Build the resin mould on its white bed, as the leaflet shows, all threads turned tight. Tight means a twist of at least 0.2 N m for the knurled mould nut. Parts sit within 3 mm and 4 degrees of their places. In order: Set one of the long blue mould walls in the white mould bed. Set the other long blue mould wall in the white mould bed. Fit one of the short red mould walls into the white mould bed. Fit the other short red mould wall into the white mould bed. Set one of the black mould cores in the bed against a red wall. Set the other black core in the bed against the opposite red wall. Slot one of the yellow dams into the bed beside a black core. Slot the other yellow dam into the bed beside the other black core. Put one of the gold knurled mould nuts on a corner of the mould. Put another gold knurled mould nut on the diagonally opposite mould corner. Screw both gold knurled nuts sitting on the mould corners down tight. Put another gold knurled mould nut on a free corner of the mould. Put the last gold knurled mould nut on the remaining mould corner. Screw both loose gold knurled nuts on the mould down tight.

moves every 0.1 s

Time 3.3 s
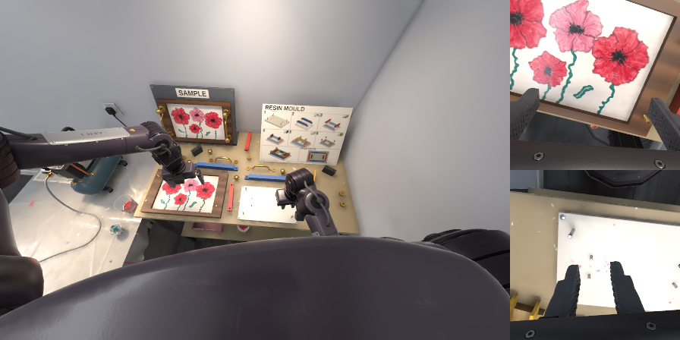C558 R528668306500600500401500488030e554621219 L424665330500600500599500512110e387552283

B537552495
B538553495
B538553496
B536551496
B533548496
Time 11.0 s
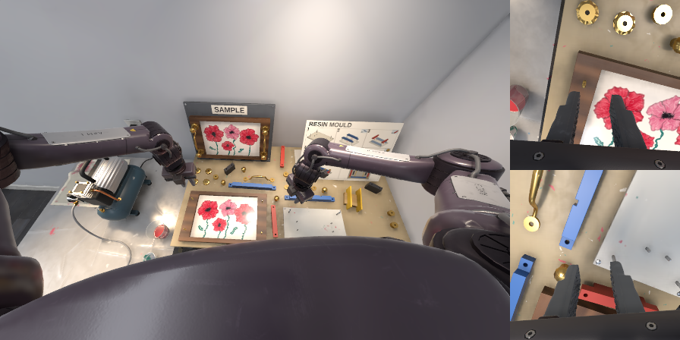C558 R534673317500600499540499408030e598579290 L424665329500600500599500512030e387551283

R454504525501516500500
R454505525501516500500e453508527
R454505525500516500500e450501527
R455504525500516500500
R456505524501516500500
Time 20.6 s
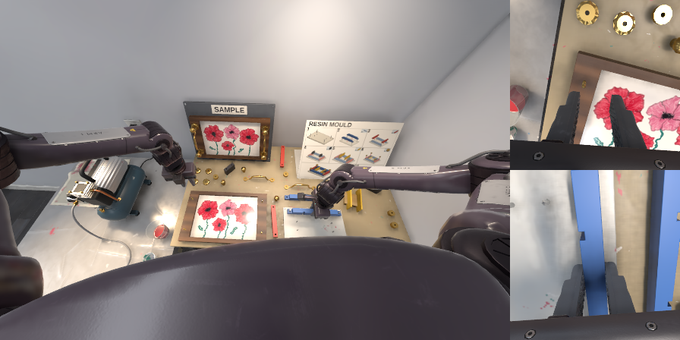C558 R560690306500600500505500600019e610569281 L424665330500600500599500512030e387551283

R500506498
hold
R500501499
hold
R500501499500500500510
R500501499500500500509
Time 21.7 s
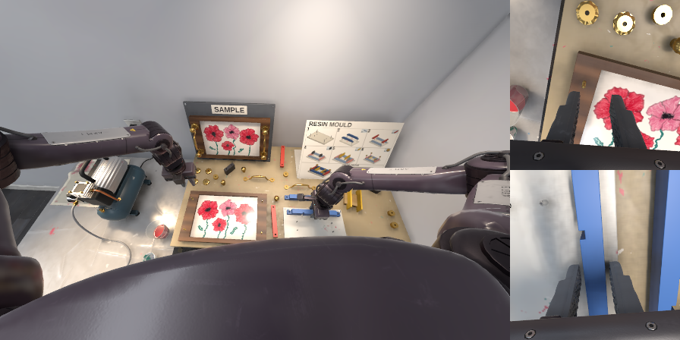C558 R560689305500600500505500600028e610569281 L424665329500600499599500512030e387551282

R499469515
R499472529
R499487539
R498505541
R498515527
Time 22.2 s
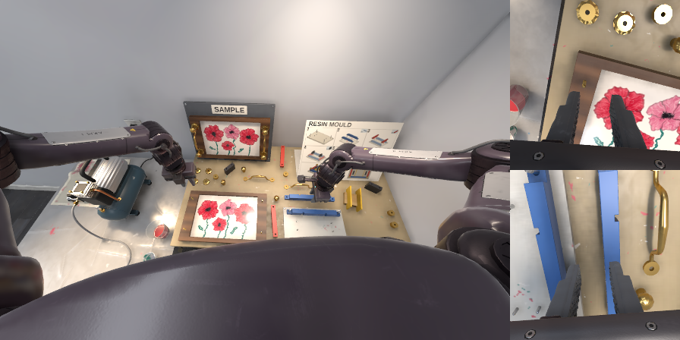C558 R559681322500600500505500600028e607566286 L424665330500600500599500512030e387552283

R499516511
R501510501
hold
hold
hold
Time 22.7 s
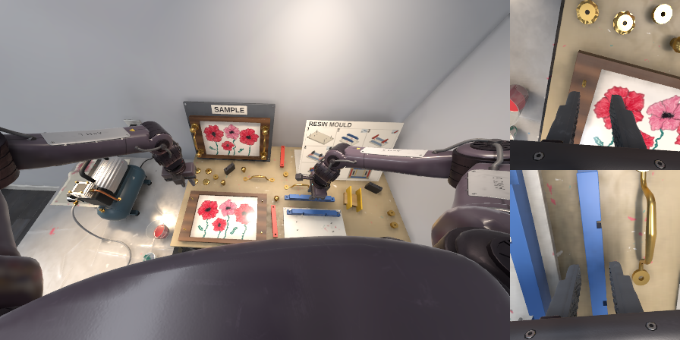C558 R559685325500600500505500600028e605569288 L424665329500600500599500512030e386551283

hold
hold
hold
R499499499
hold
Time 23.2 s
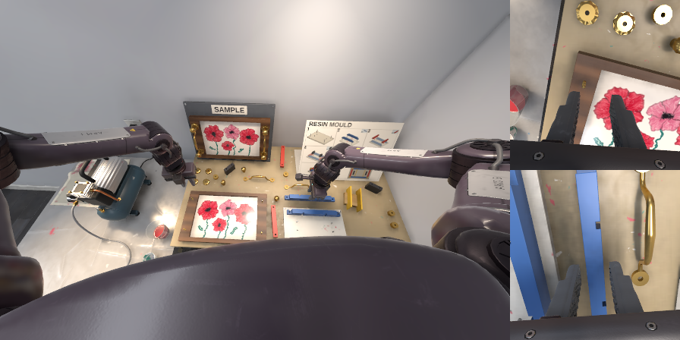C558 R559685325500600500505500600028e605569287 L424665329500600499599500512030e387551282

hold
hold
R500509499
R500519499
R500521498
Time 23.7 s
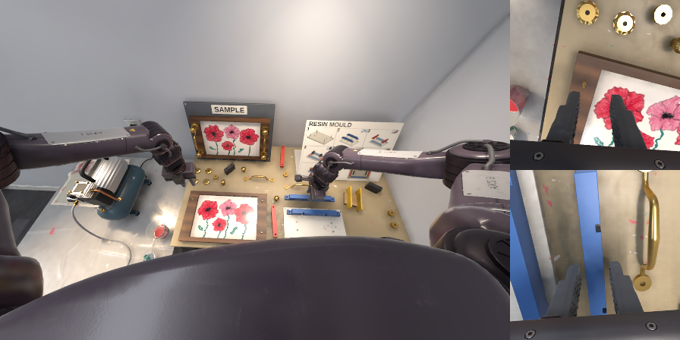C558 R559688325500600500505500600028e603571289 L424665330500600500599500512030e387551283

R500517498
R500510499
hold
R500499499
R500499498500500499472
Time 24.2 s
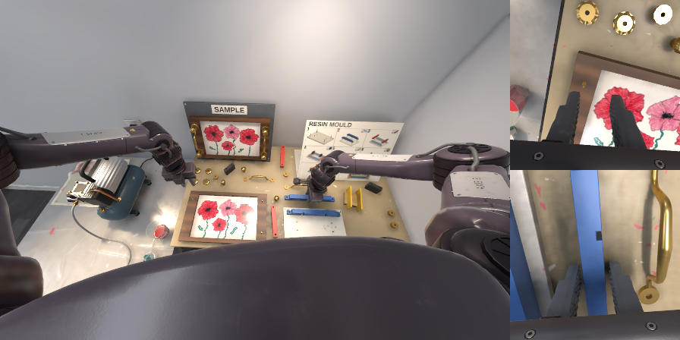C558 R559695325500600500505500600028e601574289 L424665329500600500599500512030e387551282

R500499499
hold
hold
R500499499
hold
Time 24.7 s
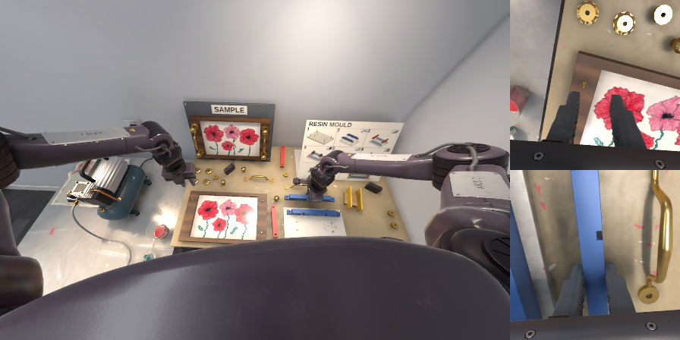C558 R559695325501600500505500600019e601574290 L424665329500600500599500512030e387551282

R500497499
R500488499
R500478499
R499476499
R500479498e504489500
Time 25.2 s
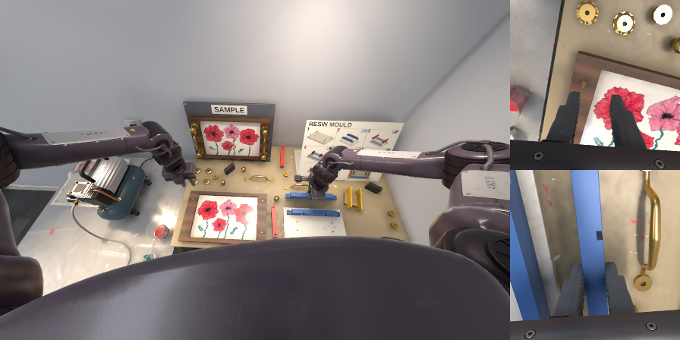C558 R559688325501600500505500600019e604570288 L424665329500600499599500512030e387551282

R499487499e502492501
Re499498502
R500500499500500500500
hold
R500497498
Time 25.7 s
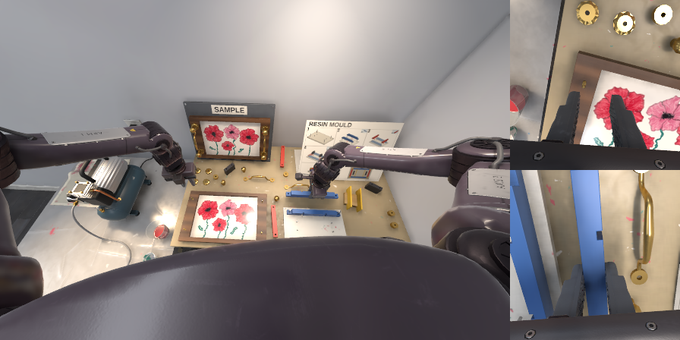C558 R559685325501600500505500600019e605568288 L424665329500600499599500512030e387552282

R500488495
R500479489
R499480473
R499486457500500501500
R499493449
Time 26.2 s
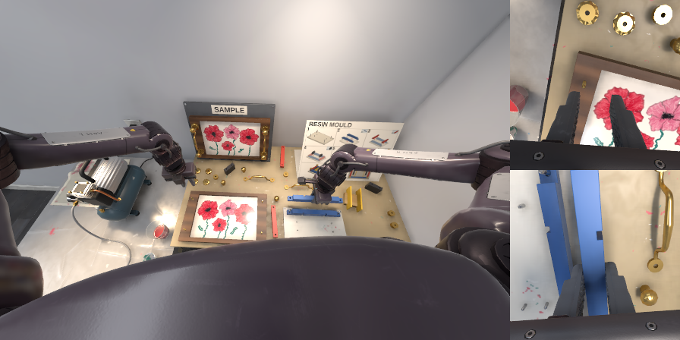C558 R559677314500600500505500600019e611564281 L424665329500600499599500512030e387551282

R499498447
R498501448
R498501449
R498501450
R498501454
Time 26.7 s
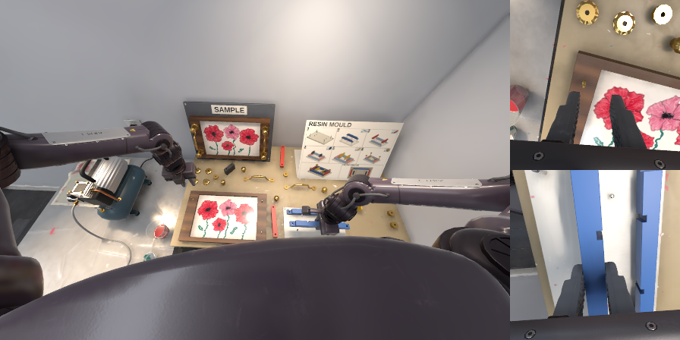C558 R558677289500600500505500600019e618563269 L424665330500600500599500512030e387552283

R499504465
R500506478
R500504490
hold
hold
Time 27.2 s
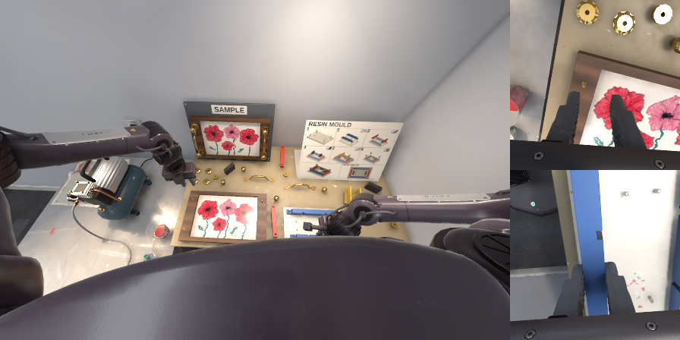C558 R558679276500600500505500600019e619563266 L424665330500600499599500512030e387552283

hold
hold
hold
R500499497
hold
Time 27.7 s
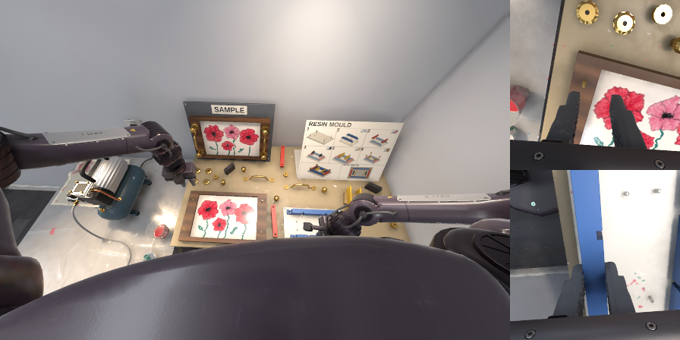C558 R558679276500600500505500600019e619563266 L424665330500600500599500512030e387552283

hold
hold
R500505500e496502508
R500510500500500499500
R500513501
R500515499
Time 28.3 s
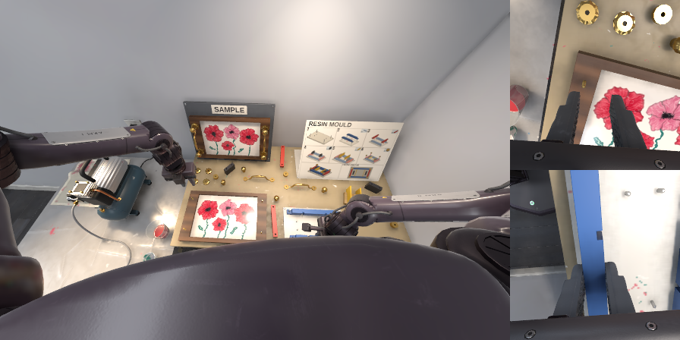C558 R558683276500600500505500600019e617565269 L424665330500600500599500512030e387552283

R500515499
R500514499
R500513499
R500512499
R500507499
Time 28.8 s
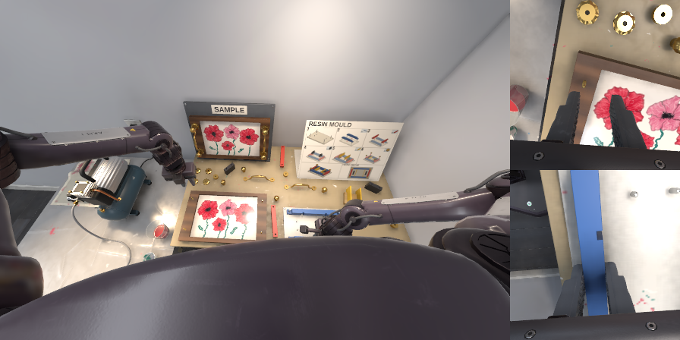C558 R558691276500600500505500600019e615569272 L424665330500600500599500512030e387552283

hold
hold
R500500498500500500510
R500500498500500500509
hold
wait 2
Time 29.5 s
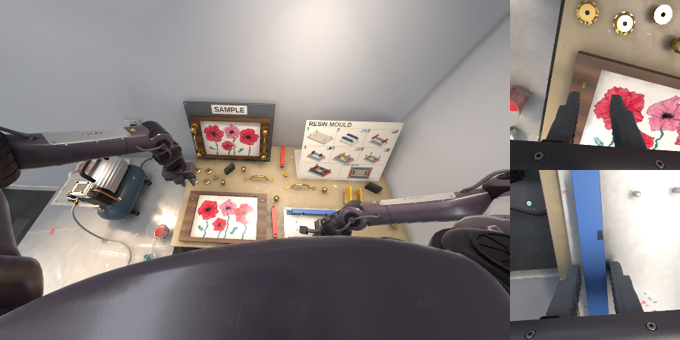C558 R558692276500600500505500600028e615570272 L424665330500600499599500512030e387552283

hold
R499492500
R499480500
R498472507501503500500
R494469520502508500500
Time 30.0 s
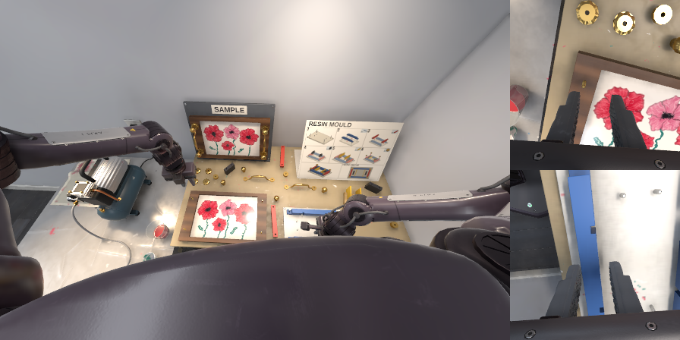C558 R557683279500600501509499600028e617566270 L424665330500600500599500512030e387552283

R489475533502512500500
R486487542502516500500
R485496547502518500500
R485499548503518500500
R485500547503518500500e480507528
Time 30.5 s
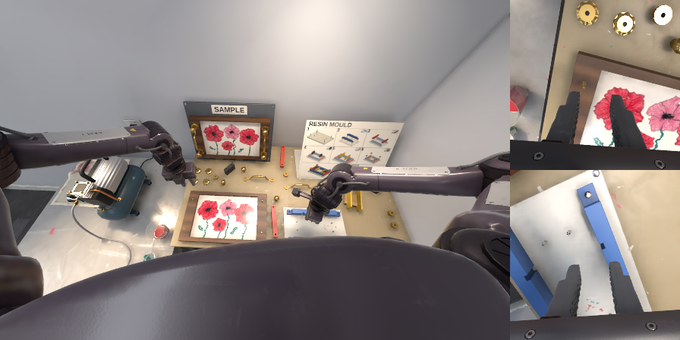C558 R550678303501600505539495592028e612567279 L424665330500600499599500512030e387552283

R485499546503518501500e479506526
R485499547503519501500e479506524
R486499547503518501500
R485499548503518501500
R485499547503518501500
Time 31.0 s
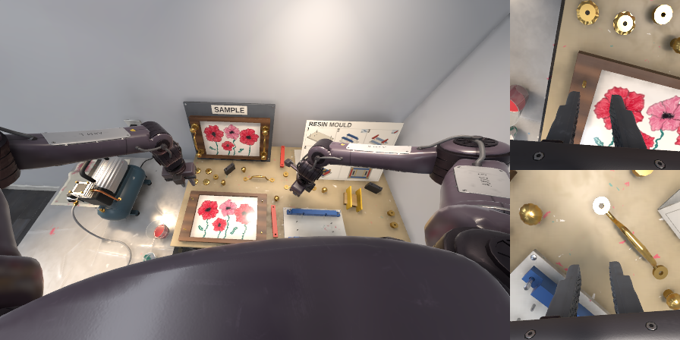C558 R542678330502600510568492572028e600571292 L424665330500600500599500512030e387552283

R485499547504518502500
R486499547504518502500
R487499545503518502500
R488498542504518502500
R490498539504518502500
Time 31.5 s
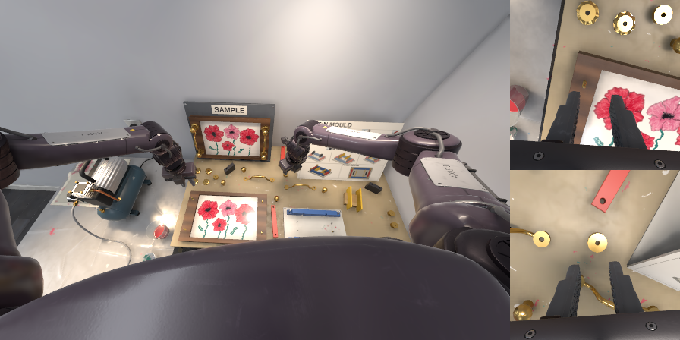C558 R535678355502599515589491544028e587575301 L424665329500600500599500512030e387552282

R492499536504517502500
R494499533504517503500
R496499529504518503500
R498499526504518503500
R499499524504518503500
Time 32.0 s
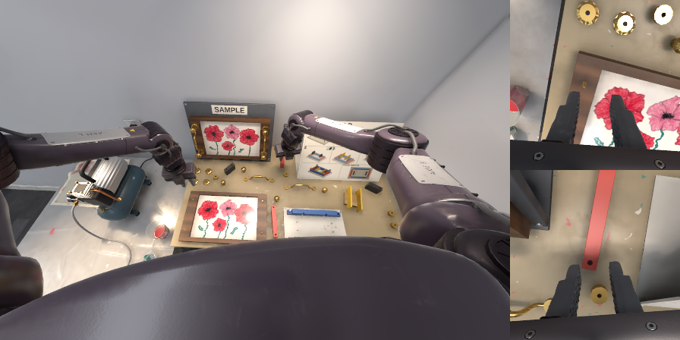C558 R533678372503598521599495511028e575578305 L425665329500600500599500512030e387551282

R500501523503517504500
R500506522503516504500
R500511517503513503500
R501515509502508501500
R501513503
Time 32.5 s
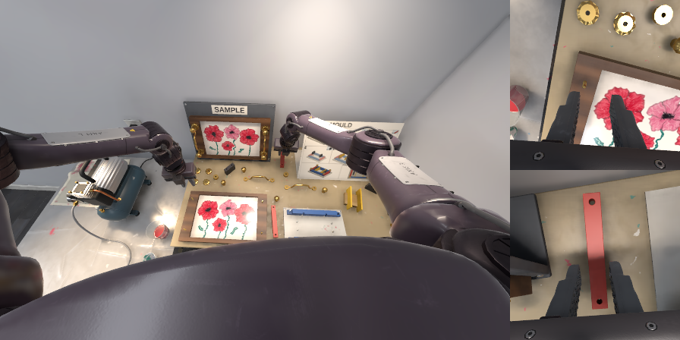C558 R533684382504597523599499488028e565582306 L425665329500600500599500512030e387551282

R500506499501500500500
hold
R501498498
hold
hold
hold
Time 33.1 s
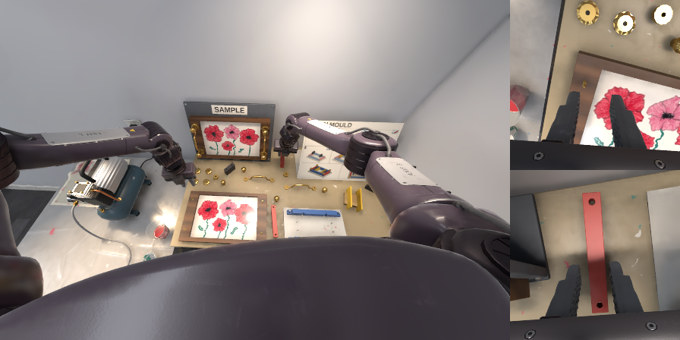C558 R533685382503597524599499488028e563583306 L425665329500600500599500512030e387551282

R501498498
hold
hold
hold
R501508497500501501500
R502518496
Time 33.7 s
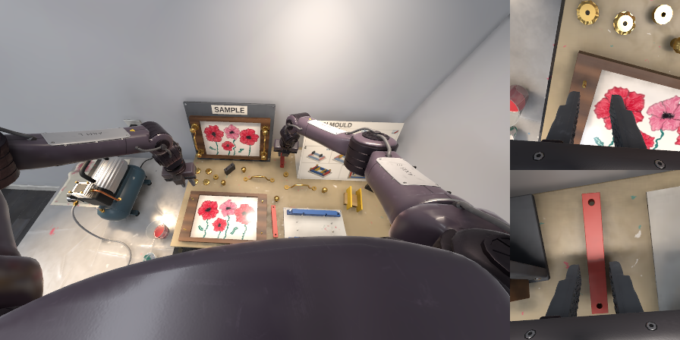C558 R533686382503597524599500487028e563583306 L425665329500600500599500512030e387551282

R501522496
R500518497
R500509497
R501502497
hold
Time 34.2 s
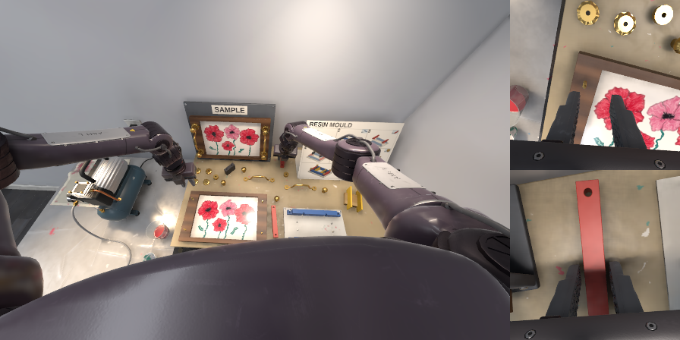C558 R534694382503597524599500487028e557587305 L425665329500600500599500512030e387551282

R501498497500500500472
hold
hold
hold
hold
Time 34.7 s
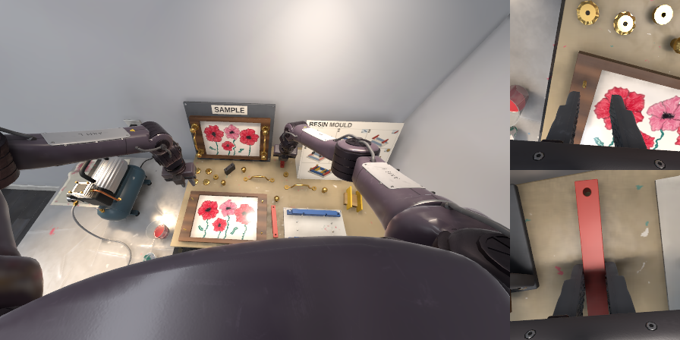C558 R534694382503597524599500487019e556587305 L425665329500600500599500512030e387551282

hold
R501496497
R501488498
R501478498
R501475498
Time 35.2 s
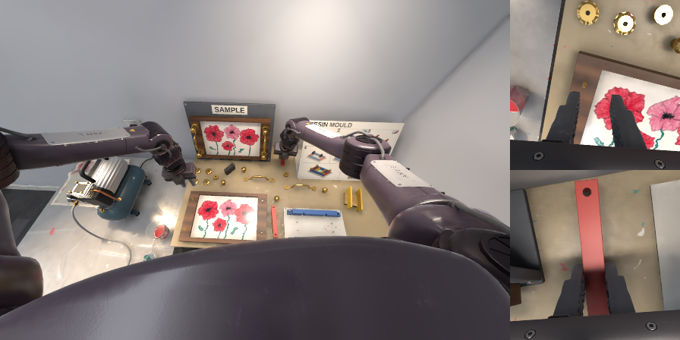C558 R534690382503597524599500487019e561585306 L425665329500600499599500512030e387551282

R501478497
R501487497
hold
hold
hold
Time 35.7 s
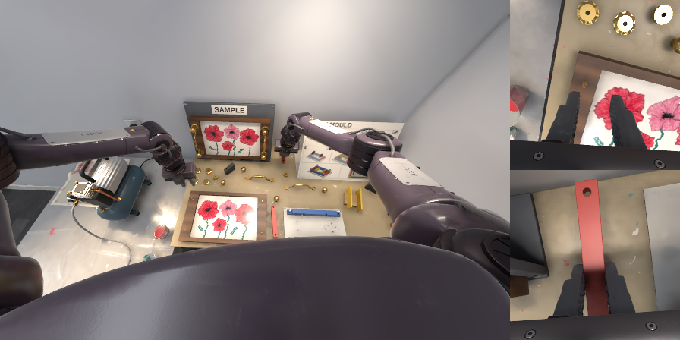C558 R534684381503597524599500487019e565582306 L425665329500600500599500512030e387551282

hold
R501487494
R503476487
R508475473501499500500
R512481457500498500500
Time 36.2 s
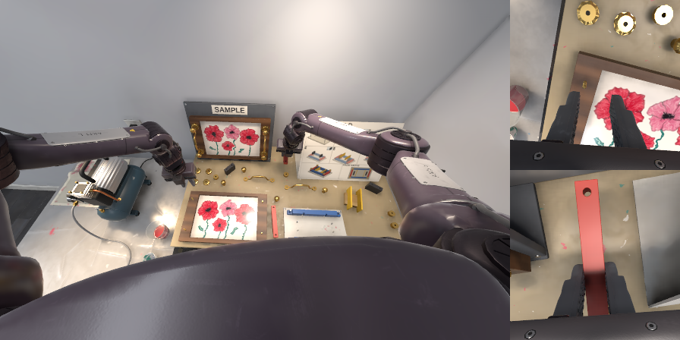C558 R536676373503597525599500488019e576579304 L425665329500600499599500512030e387551282

R515486449500498500500e544491482
R516489448500498500500
R517492447500498500500
R518494448500498500500
R522497449500498500500
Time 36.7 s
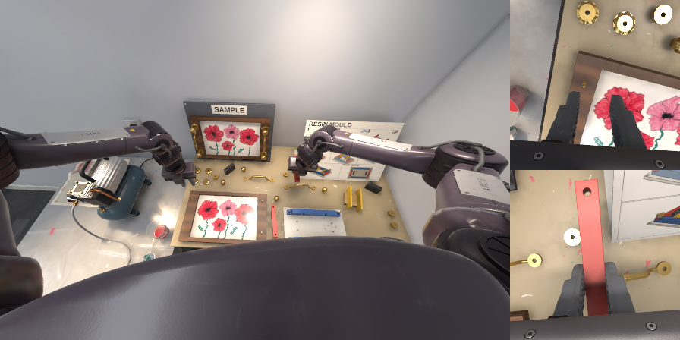C558 R545671345502597526600500492019e600575291 L424665329500600500599500512030e387551282

R525499450
R528501452500499500500
R531503453
R533504455
R533505456500499500500
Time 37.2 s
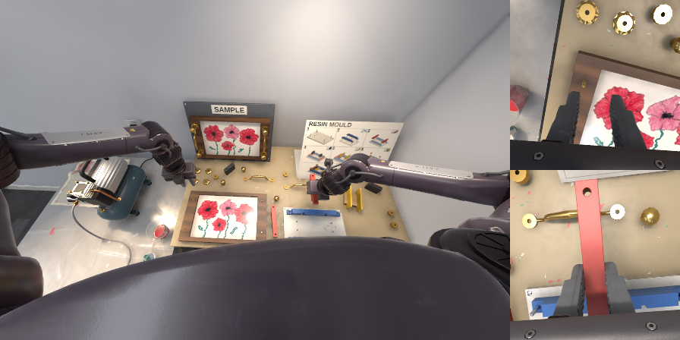C558 R561672320502597526600500493019e616567271 L424665330500600500599500512030e387552283

R533505457
R534505457
R534505456
R533505456
R532505457
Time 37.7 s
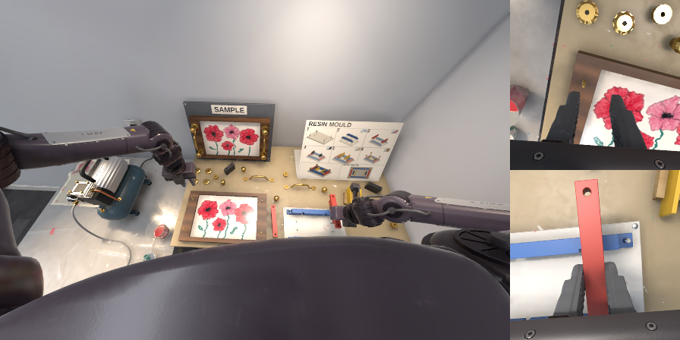C558 R578675299502597526600500494019e623553252 L424665330500600500599500512030e387552283

R530505461
R522508471
R513511482500499500500
R505507492
hold
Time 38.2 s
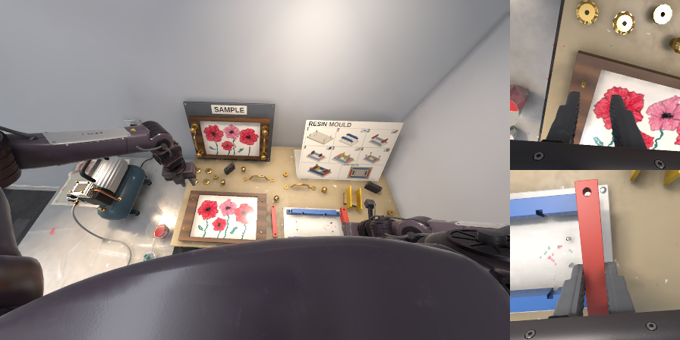C558 R588679286501597526600500495019e624547247 L424665330500600499599500512030e387552283

hold
hold
hold
hold
R499500499
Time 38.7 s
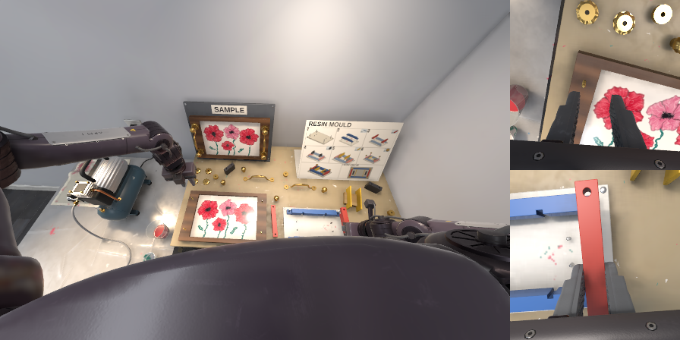C558 R588679286501597526600500495019e624547247 L424665330500600500599500512030e387552283

R498500499
hold
hold
hold
R499504499
R500509500499501501500
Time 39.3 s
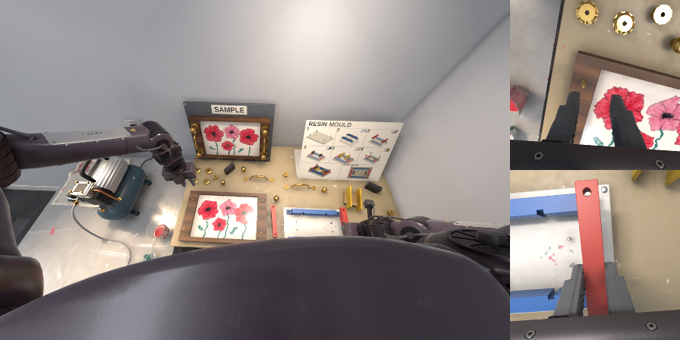C558 R588680286501597526600500495019e624548248 L424665330500600500599500512030e387552283

R500512500
R500513500
R499514499
R499514499
R499513498
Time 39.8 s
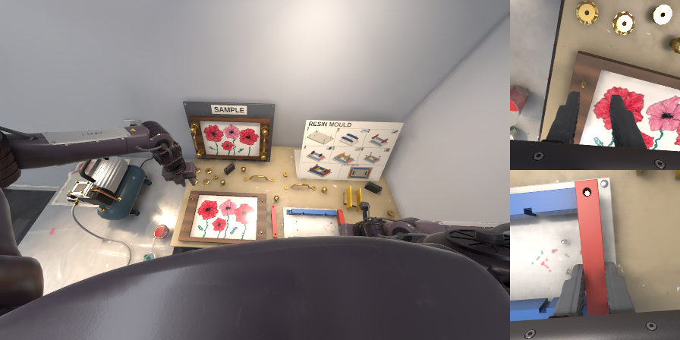C558 R588687286500597525600501494019e623555252 L424665330500600499599500512030e387552283

R499511498
R499506499
R499501499
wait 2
R499500499500500500510
R499500499500500500509
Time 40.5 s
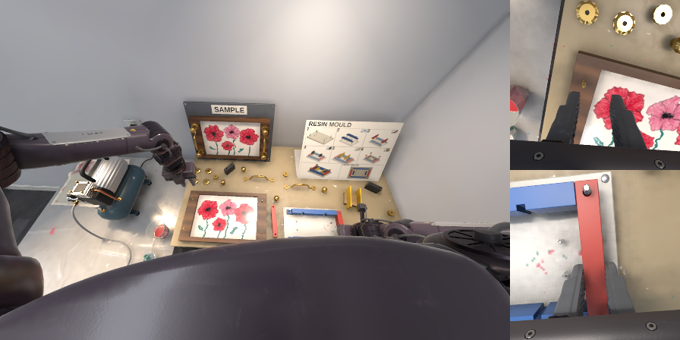C558 R588691286501597525600501494019e623557253 L424665330500600500599500512030e387552283

hold
hold
R500500499
hold
R499493499
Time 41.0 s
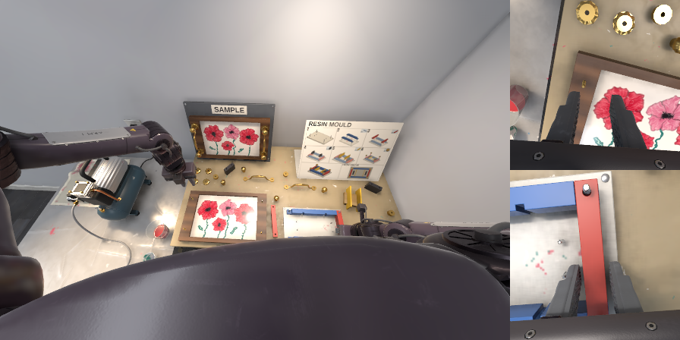C558 R588691286501597524600501494028e623557253 L424665330500600499599500512030e387552283

R499481499
R493472500
R479469503498499500500
R465475506496499500500
R456487509496499499500
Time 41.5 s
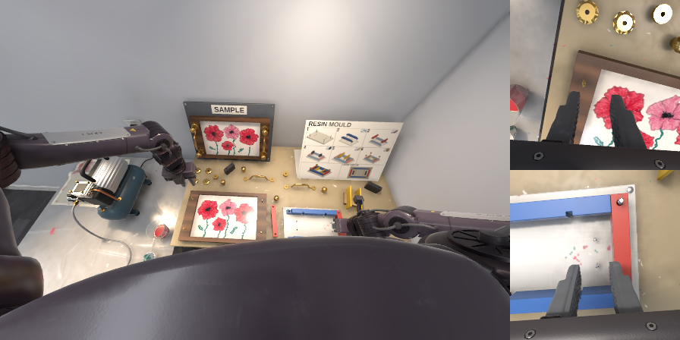C558 R579679288500598522600501495028e624551251 L424665330500600500599500512030e387552284

R450496510495498499500
R449499510495498500500e487534536
R449500510495499500500e483534542
R450500510495499500500
R450499508495498500500
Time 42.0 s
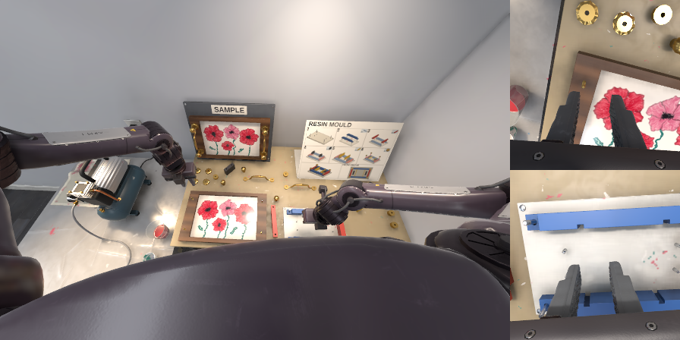C558 R549678294500599512600500498028e616569269 L424665330500600499599500512030e387552283

R449499509495498500500
R450500509495499500500
R450499509495499500500
R452502508495499499500
R456508508496499499500e455519528
